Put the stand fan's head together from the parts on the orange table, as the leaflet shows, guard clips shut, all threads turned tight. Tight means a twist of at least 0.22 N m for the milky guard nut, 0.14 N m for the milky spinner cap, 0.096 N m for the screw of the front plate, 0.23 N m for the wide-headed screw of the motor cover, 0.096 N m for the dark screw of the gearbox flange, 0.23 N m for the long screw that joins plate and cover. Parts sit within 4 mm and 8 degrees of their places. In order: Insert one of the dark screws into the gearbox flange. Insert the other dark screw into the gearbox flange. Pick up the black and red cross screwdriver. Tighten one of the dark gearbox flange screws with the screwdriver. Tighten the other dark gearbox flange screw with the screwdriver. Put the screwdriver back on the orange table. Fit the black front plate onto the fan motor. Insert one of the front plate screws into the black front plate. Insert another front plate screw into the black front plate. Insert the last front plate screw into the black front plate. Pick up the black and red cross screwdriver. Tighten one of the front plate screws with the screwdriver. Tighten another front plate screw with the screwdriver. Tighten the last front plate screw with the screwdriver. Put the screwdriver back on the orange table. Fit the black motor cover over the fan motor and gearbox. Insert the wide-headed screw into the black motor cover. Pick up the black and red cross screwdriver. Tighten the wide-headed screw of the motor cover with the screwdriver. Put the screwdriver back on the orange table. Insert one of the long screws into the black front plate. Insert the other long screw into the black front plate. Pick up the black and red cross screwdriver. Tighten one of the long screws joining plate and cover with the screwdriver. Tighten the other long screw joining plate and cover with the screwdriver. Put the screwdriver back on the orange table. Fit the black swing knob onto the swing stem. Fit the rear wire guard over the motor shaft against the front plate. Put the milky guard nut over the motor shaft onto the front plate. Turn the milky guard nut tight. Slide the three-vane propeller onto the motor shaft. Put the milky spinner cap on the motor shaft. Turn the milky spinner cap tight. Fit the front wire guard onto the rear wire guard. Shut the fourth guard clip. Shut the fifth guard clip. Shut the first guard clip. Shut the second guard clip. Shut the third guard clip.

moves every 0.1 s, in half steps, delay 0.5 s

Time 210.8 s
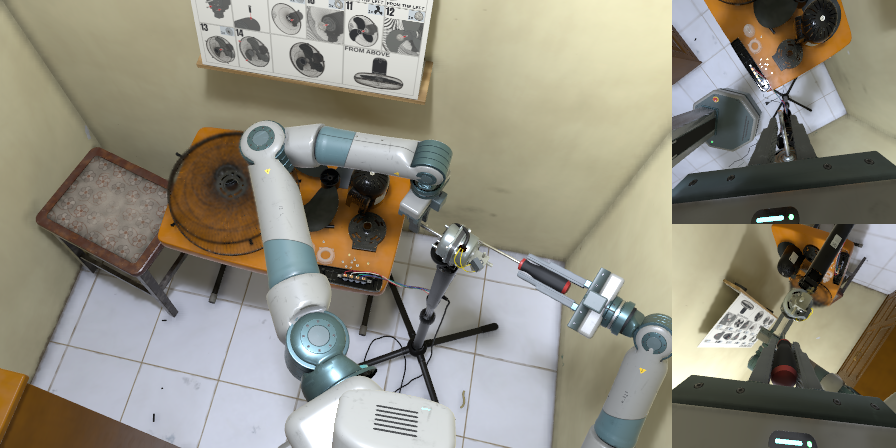C564 R582790366424523561458554427029e614830265 L536822405500600500559500581024e454770422

R460466496551460395500e532400536 L541402464471450494500
R463468498547456395500e529394537 L557410453458432495500
R466470498542452394500 L566416447453424496500
R470470495538450394500 L570420445448420500500
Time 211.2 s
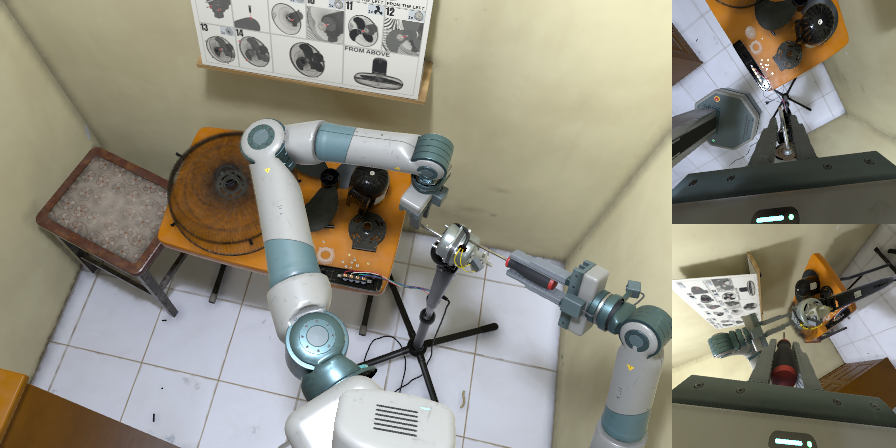C564 R574783365434541563508587452029e620819269 L536813405500600499558500581024e456767423

R474468496533448394500 L570420445446420504500
R481468493531444394500 L570418445443422509500
R485466490525442395500 L569416446440424512500
R492466486521438395500e504374519 L569414446439426518500
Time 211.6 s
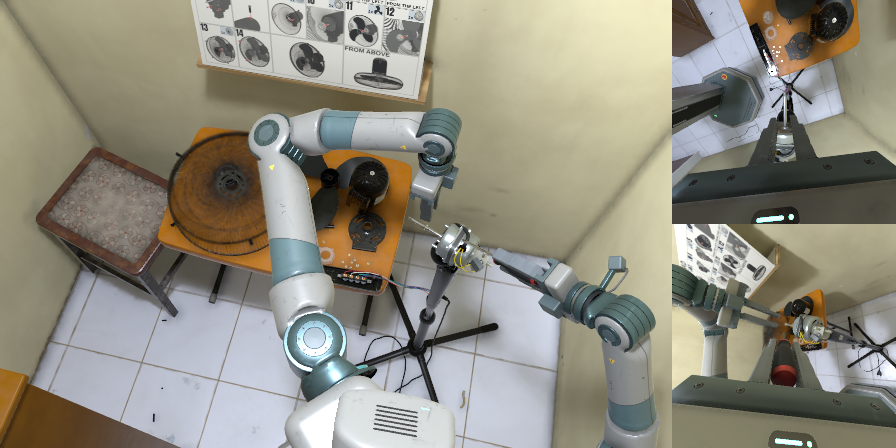C564 R568778365450558564565574483029e625803275 L542798400505599485535513593024e463764424

R499464483516436395500e498378515 L569412446436430524500e534488502
R507462481512432394500 L568412448434434530500
R515458476507430394500 L568410451432438533500
R522454472500426394500 L568408451432440538500
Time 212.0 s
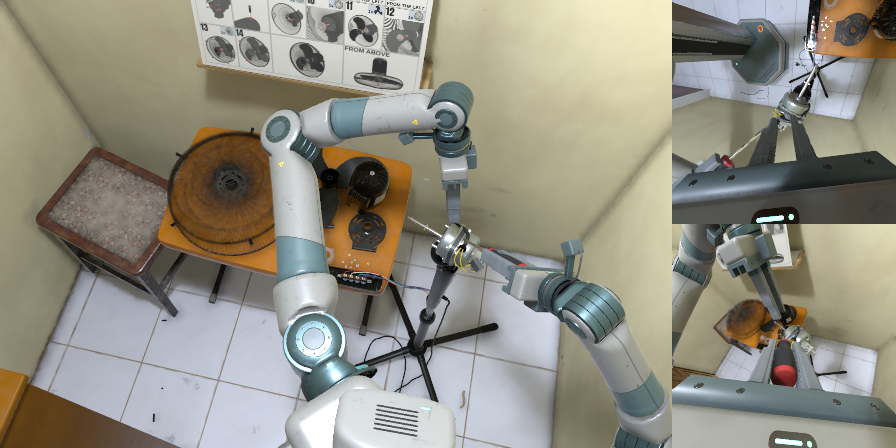C564 R564774365469570564595526517029e628783279 L553786392514591460494541591024e469762425

R532450468492426396500 L569406454430444541500
R541444464484424398500 L569404454429450545500
R550438461478424399500 L568406455428454547500
R560432457469422403500e489348441 L569414446430460548500
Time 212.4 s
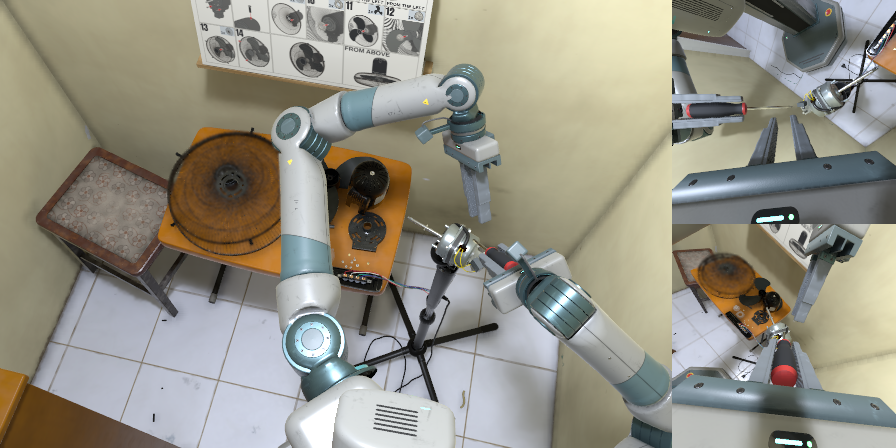C564 R564768363490577563582470549029e628763281 L564773384523575438456564563024e474760425

R571424455462422406500e481318410 L567428438436466545500
R580414451453422409500e472316402 L558458426456476534500
R583410450451428420500e461336405 L544488422474486519500
R562428461461448442500e466388434 L528502440
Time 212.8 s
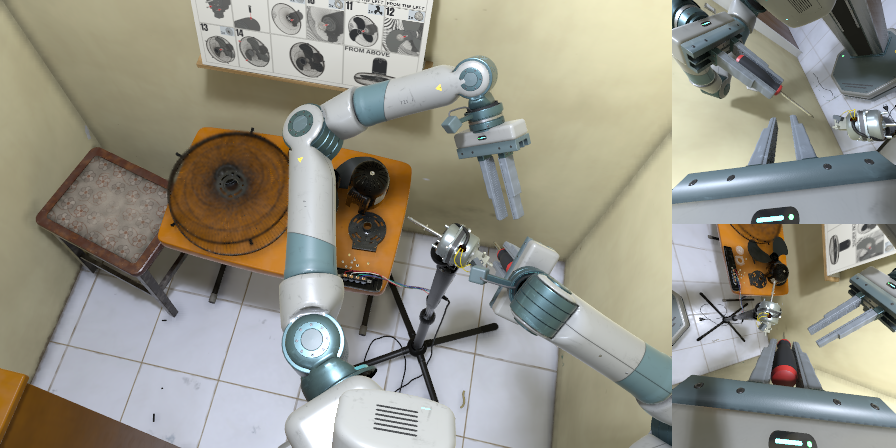C564 R569761358510580560528440575029e627743277 L575758377529554421428566520024e481760425

Re477438462 L513506464
R514482490490486486500
L501502494
R502496497499498497500
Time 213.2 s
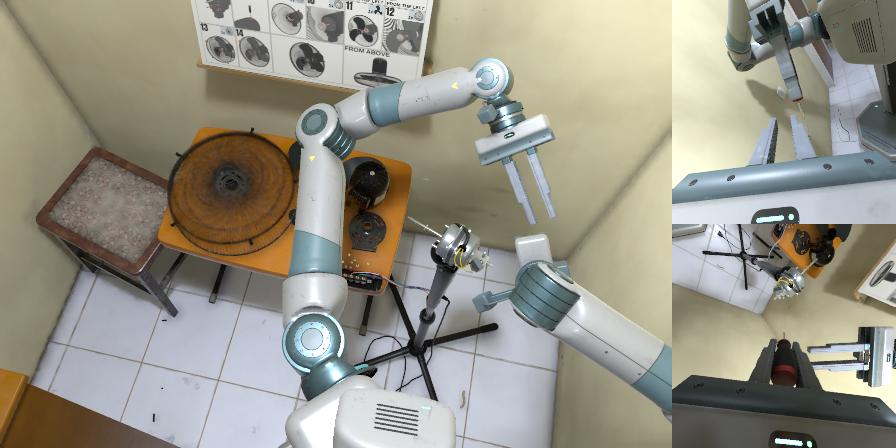C564 R580750352528582550466459585029e623715264 L585749367533535413414549487024e486760425

hold
hold
R498498496
hold
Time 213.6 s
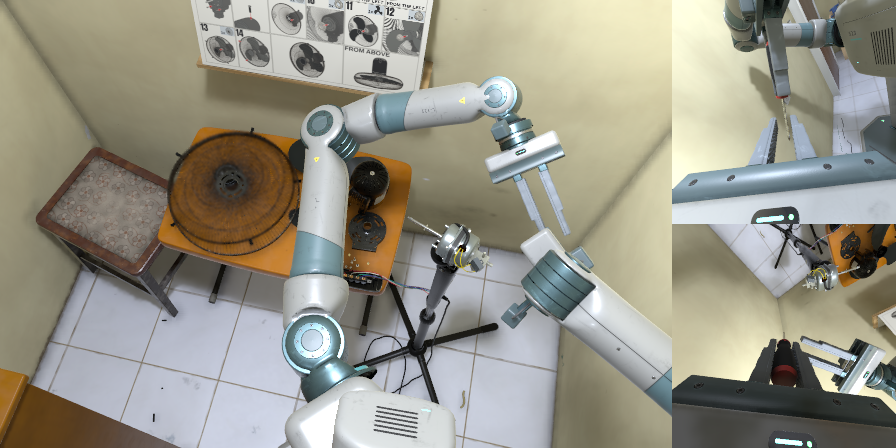C564 R586743348535582545445479581029e620707259 L588749362534533412413547484024e487761425

R498500496
R498500496
hold
hold
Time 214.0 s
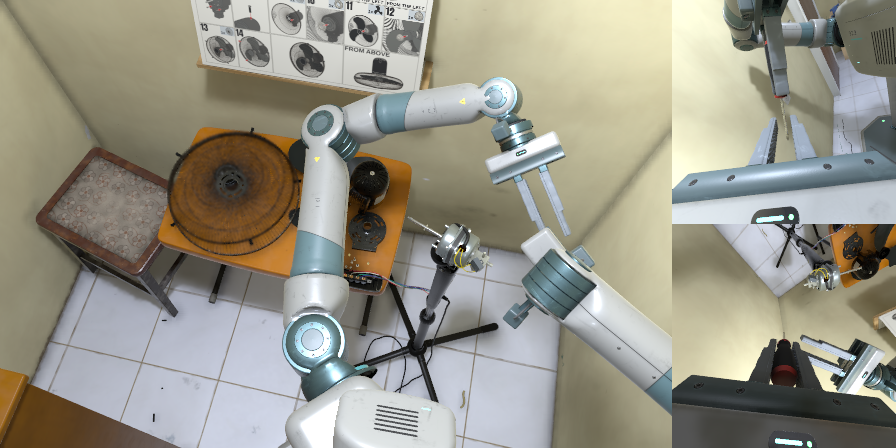C564 R587743348536582545445480581029e620707259 L588750361534533412413547484024e487761425

hold
hold
hold
hold
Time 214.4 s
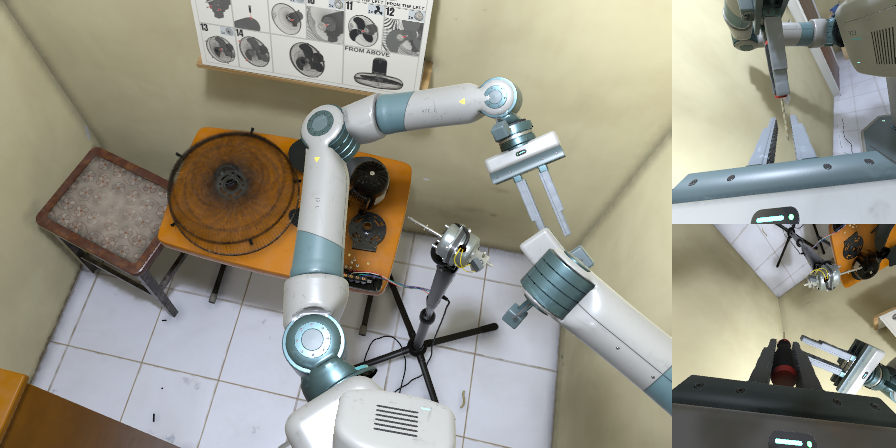C564 R586743348536582545445480581029e620707259 L588750361534533412413547484024e487761425

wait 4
L500498496
hold
hold
L507506481
L512514465
L517520450
L518522448501502498500
L514514459
hold
hold
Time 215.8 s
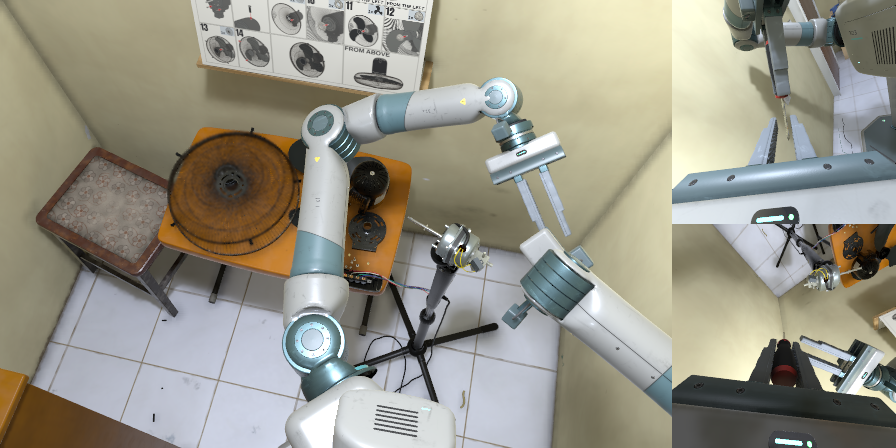C564 R586743348536582545445480581029e620707259 L589751360534533412413547484024e488761425

L499500494
hold
hold
L499498497500500500476
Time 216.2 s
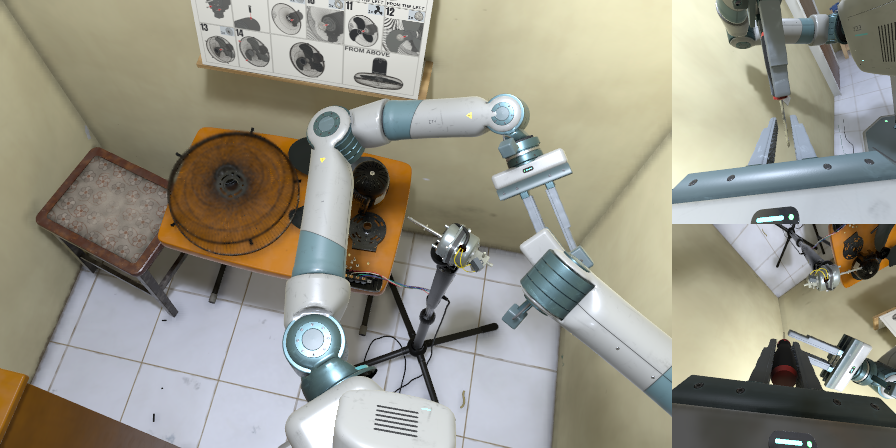C564 R586743348536582545445480581029e620707259 L591753354534533412413547485024e490762425

hold
hold
hold
hold
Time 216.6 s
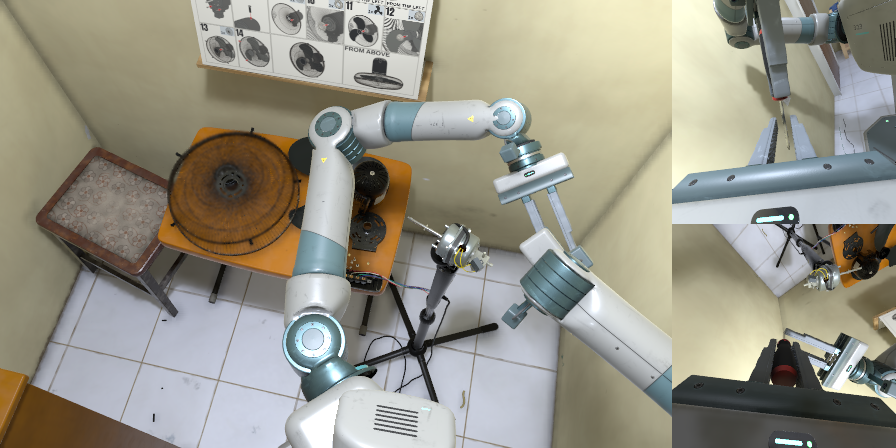C564 R586743348536582545445480581029e620707259 L591754353534533412413548485024e491762425

hold
R499498494501500503517
hold
hold
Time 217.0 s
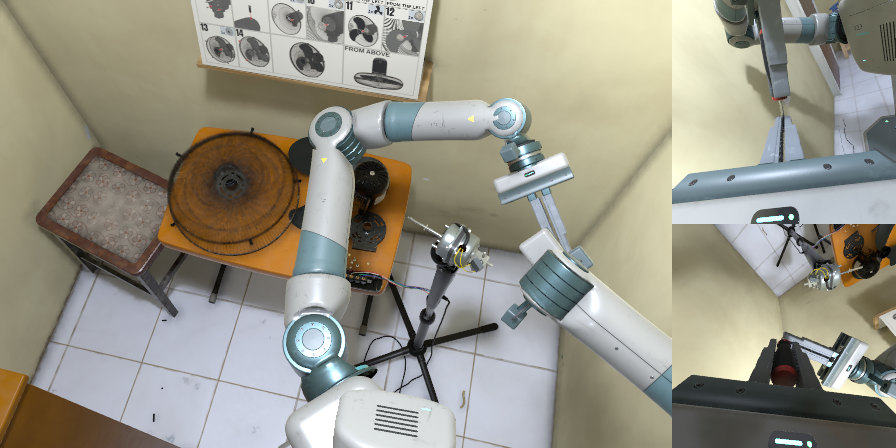C564 R586743348536582545445480581029e620707259 L591754353534533412413547485004e491762425

R499498497500500500500
hold
hold
hold
R489474484 L511528512
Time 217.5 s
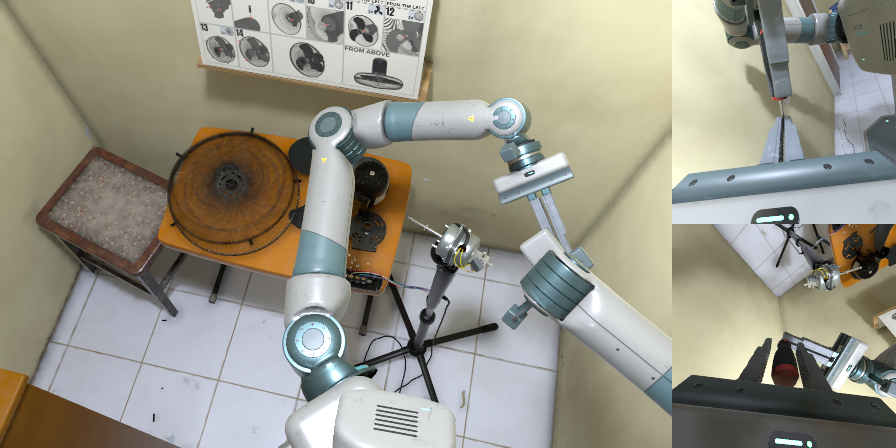C564 R586743348535582545445479581046e620707259 L591754353534533412413548485004e491762425

R479450470 L525560532502498501500
R470430458e476452474 L528590557504496505500
R468428457e467436458 L520602578508494510500
R475446465e471446463 L503608601515488517500
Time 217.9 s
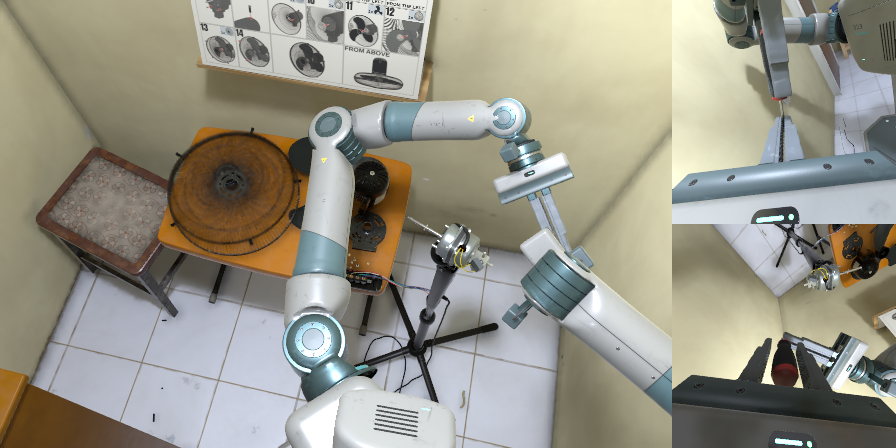C564 R586743348536582545445480581046e620707259 L591754353534533412413548485004e490762425

R485468479 L488608617521484523500
L476608629526482526500
L473610634527480529500
Re501502503 L469610636528480531500e474492500
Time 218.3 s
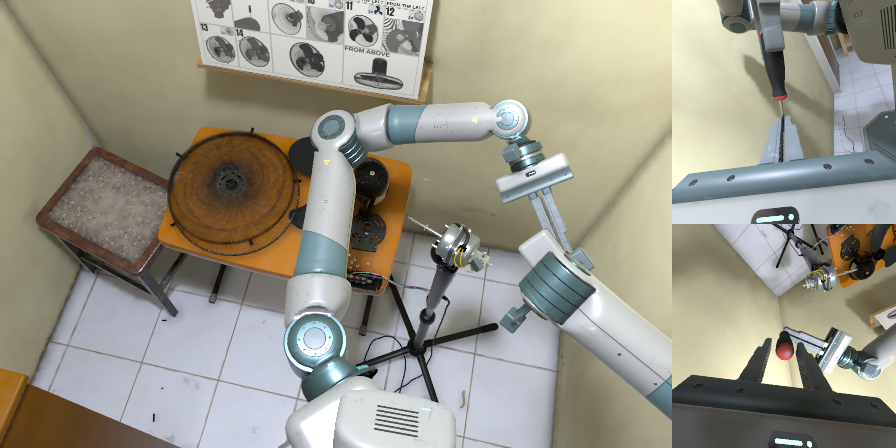C564 R583734344536582545445480581046e617700255 L595765361534535413413546484004e491766425

L466610634528478531500e478492501
L461610634528478531500
L458612632528478531500
L453612631530478531500
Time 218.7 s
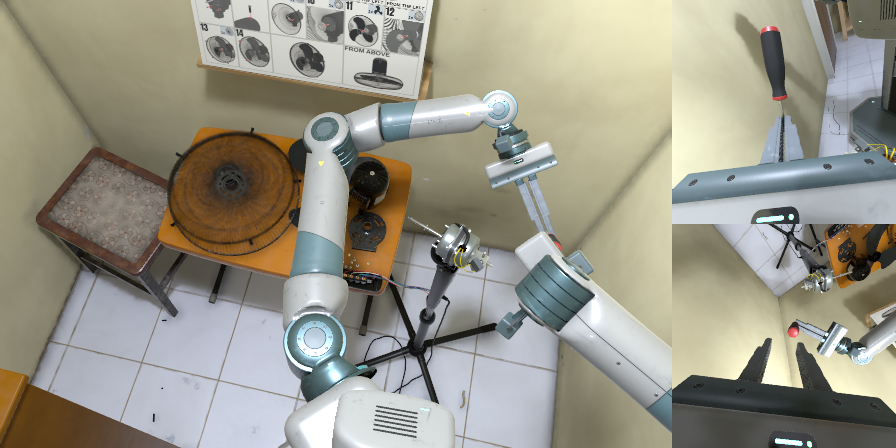C564 R581731342536582545445480581046e614696252 L593783381536550421409537481004e486767425

L450614629530480531500
L445616626533482530500
L439618620534486528500
L432620613539492529500
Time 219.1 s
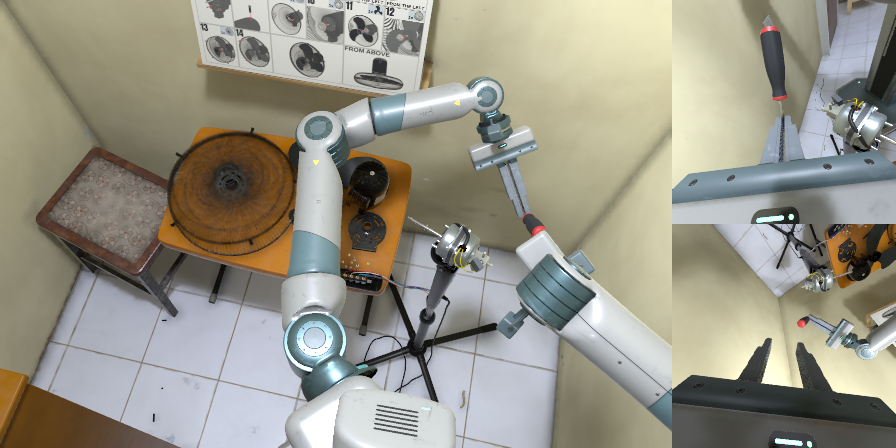C564 R581731341536582545445480581046e614696252 L588800402535566434406525475004e482767425

L423624605540498530500
L412626591543510529500e497508501
L401628580543520529500
L391626564541532528500
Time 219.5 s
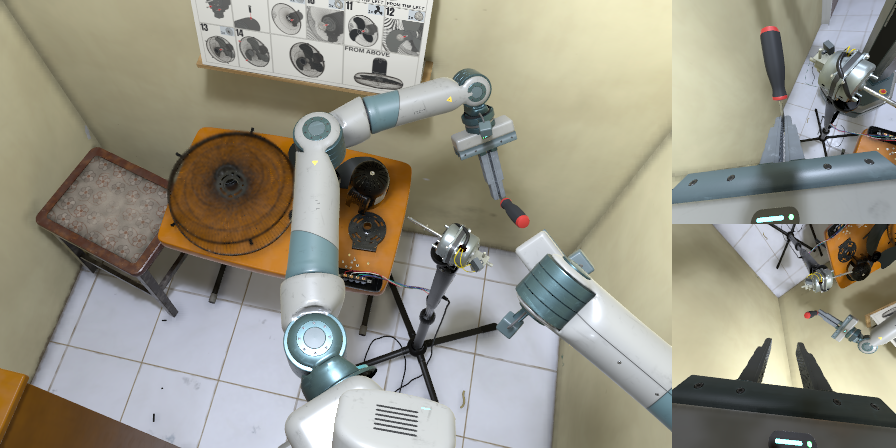C564 R581731342536582545445480581046e614696252 L580819423529581449406514469004e481768425

L384626550538540531500
L378624533535546531500
L375622519529552532500
L374620502525556532500
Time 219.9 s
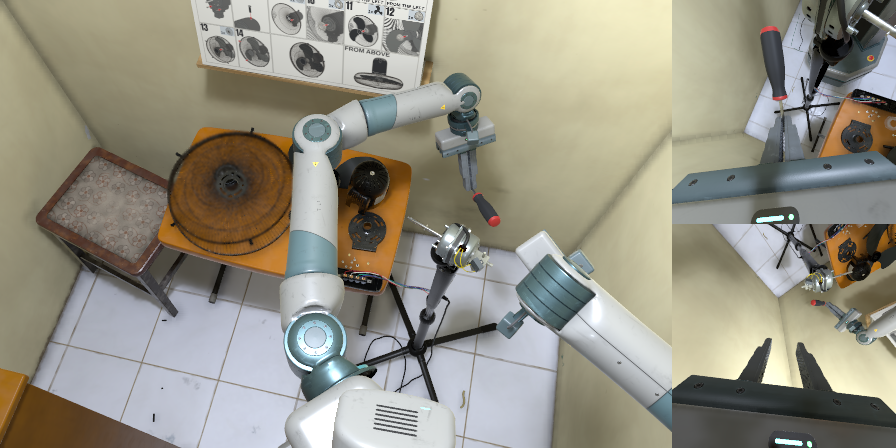C564 R581731342536582545445480581046e614696252 L567840439514594468404506474004e479769425

L376616491519556531500
L395612484515548526500
L418608480509538520500e499530497
L449602480504524512500
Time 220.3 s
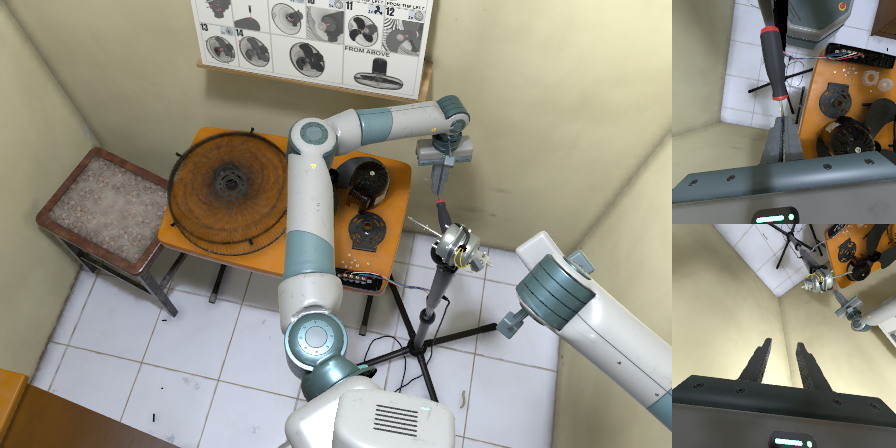C564 R581731342536582545445480581046e614696252 L548860446493599487400493497004e475773425

L473594483
L490566486
hold
L497510493
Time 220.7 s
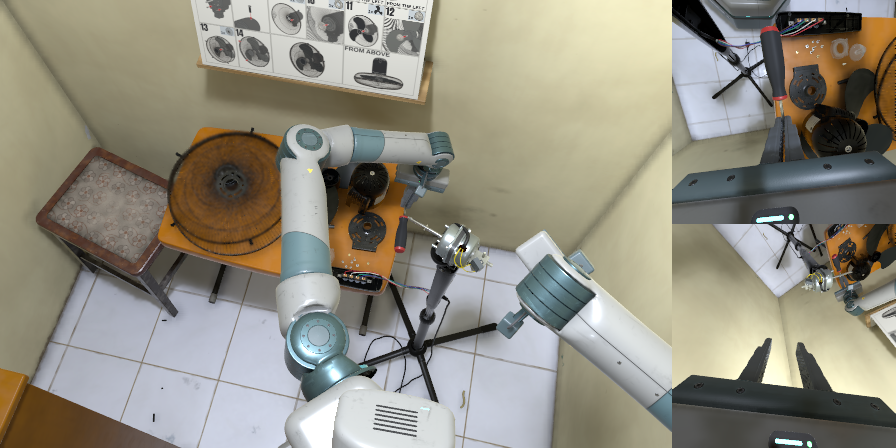C564 R581731342536582545445480581046e614696252 L531879444477597501405477522004e471778424

L498500496
hold
hold
hold
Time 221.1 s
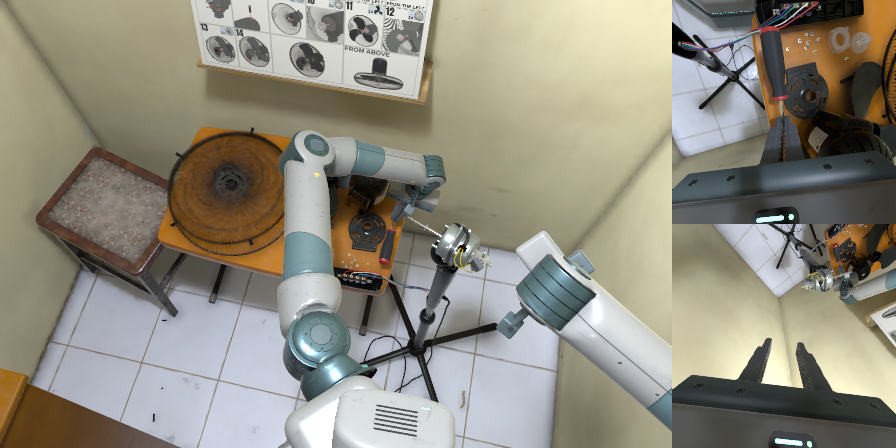C564 R581731342536582545445480581046e614696252 L528891442474597503407474527004e473782424

hold
hold
R500496496 L501496498
hold
hold
